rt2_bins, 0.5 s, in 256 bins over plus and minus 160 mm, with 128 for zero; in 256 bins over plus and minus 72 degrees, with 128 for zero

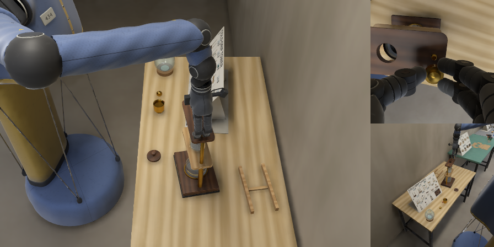R 769 -307 381, -1 0 -100, 42 -91 -1, 14, tips 0 -19 176, 15 16 177, -15 19 178. Base. Camera 924 -1182 1421, -15 64 -75, 97 23 1

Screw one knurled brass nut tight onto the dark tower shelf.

0 140 134 123 128 128 128 254 128 128 128 128 128 128 128 128 128 128 128 128
